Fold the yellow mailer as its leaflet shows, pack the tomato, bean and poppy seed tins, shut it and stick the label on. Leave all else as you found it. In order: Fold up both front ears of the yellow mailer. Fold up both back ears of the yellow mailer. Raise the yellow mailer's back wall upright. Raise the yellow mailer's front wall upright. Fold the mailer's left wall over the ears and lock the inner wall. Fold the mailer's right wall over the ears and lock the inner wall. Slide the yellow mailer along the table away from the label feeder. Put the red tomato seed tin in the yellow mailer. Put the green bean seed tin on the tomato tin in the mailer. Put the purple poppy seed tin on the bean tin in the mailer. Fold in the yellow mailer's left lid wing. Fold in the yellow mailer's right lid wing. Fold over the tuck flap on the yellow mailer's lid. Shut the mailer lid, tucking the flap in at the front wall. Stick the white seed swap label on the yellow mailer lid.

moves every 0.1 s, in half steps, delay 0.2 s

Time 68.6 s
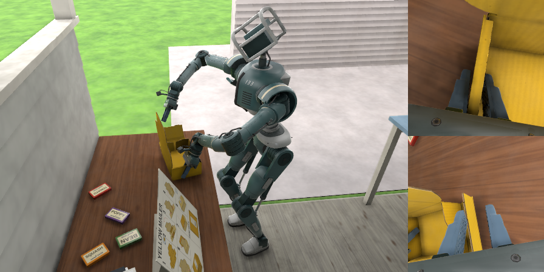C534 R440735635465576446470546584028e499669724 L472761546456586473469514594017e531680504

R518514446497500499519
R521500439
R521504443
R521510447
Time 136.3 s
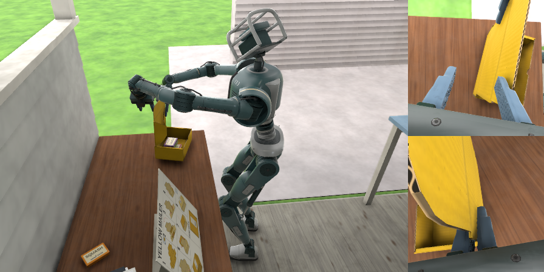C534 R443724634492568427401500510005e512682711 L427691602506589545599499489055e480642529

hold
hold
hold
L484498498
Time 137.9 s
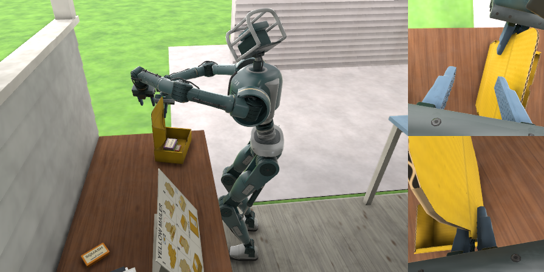C534 R442725631494574433401501510005e509680708 L424695622504594535599501487055e477644553

hold
hold
hold
hold
L497500499
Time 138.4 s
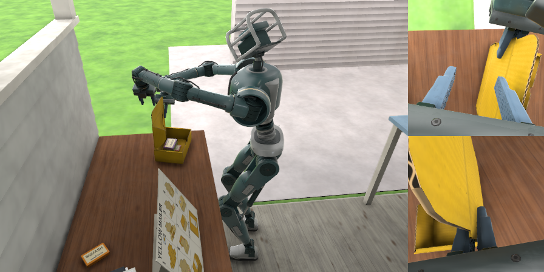C534 R442725631494574433401501510005e509680708 L424695622504594535599501487055e477644553

hold
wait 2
L528504494497500499500e506480473
L554508488496500500500e509466450
L564514486494500502500
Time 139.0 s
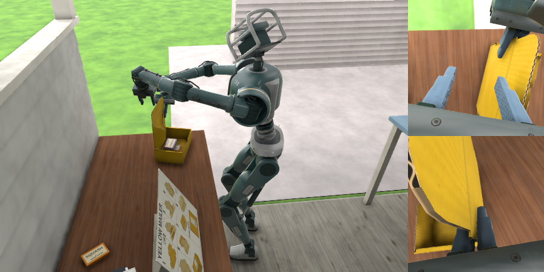C534 R442725631494574433401501510005e509680708 L424695622504594535599501487055e478643551

L561526489494500502500
L551544493494502501500
L541560493491502499500
L526566495491500499500e498508501
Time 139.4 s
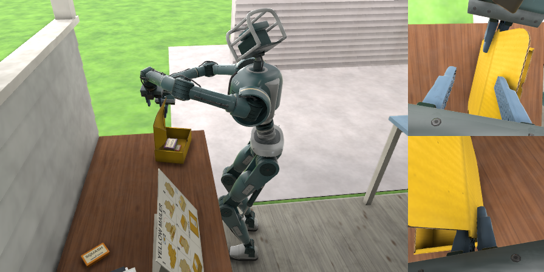C534 R442725631493574433400499509005e509681708 L436698619502595532599502487055e479638542

R497504503501502497510 L515560496492500501488
R502504506501502497509 L514540496
R509502505498502496520 L510524498
R513500510
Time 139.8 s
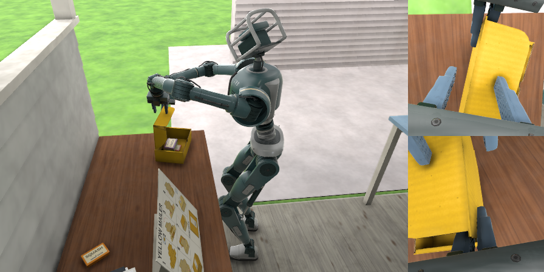C534 R442725631493574433400500510013e509681709 L441708619501596527599502487045e479639542

R515500515500500500527
R517500523
R517500530500500500517
R516500547
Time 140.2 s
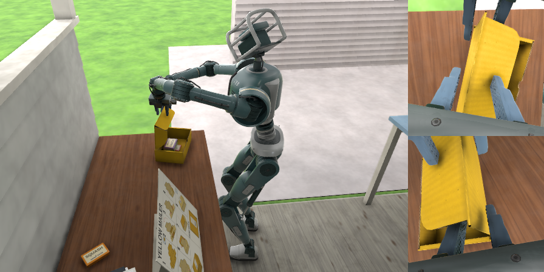C534 R445725634494574433400500510037e512681712 L442709619502596527599502487043e479639542

R509504557499500498460e527494528 L499508498
R477520547497502499460e506502504 L507512497500500511500
R441538525496506502460 L517514495502500521500
R423548514494506502460 L524518494502500525500
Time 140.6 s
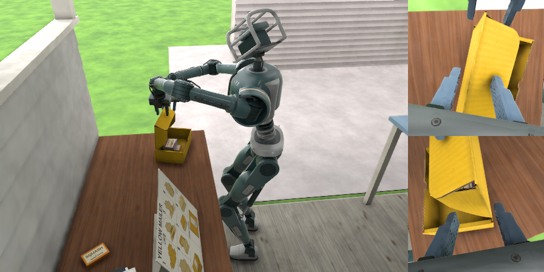C534 R448726643494574433401501510045e516681716 L443710619501596527599503487043e479638541

R426546510494506502500 L522520495501500523500
R451530508 L522520495501500523500
L521520493503500523500
R496500500500502500500 L513516494503500516500
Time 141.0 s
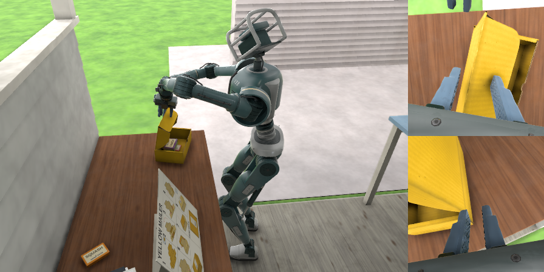C534 R434735647490571430401500514009e510686707 L449711618485595529597519487043e483631537

R498500501 L501512497
hold
hold
hold
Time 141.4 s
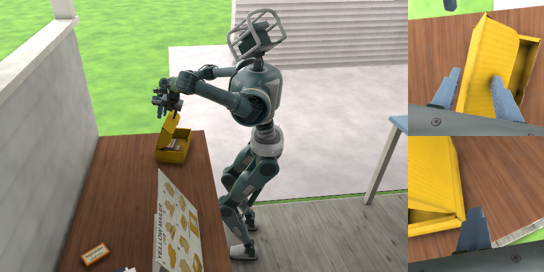C534 R433735647490571430401500515000e510686707 L452712618477592531595528488043e484628537

hold
R497502499
R496502500
hold
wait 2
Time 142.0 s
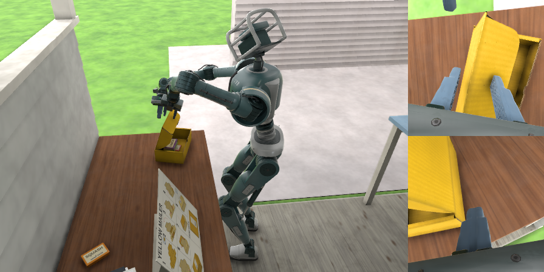C534 R433735647490571430401500515000e509686707 L452712618477592530595528488043e484628537

R500522474494496501500 L503516497499500509500e498506501
R503542451487490501500 L512522497501500517500e497506499
R504554439486488502500 L516526497501498522500e496510500
R501550441486488502500 L516526497501498522500e492516501
R502552440485488500500 L517526499502498521500
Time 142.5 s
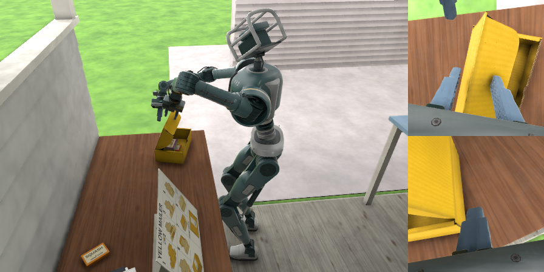C534 R433741640493567426401501510000e508691701 L454713617471591531593534488043e484628536

R507546445486490502500 L520524500503500523500
R520532461490494502500 L524528500503500523500
R528514479494496501500 L524534500503500523500
R522506495 L523538499503500523500
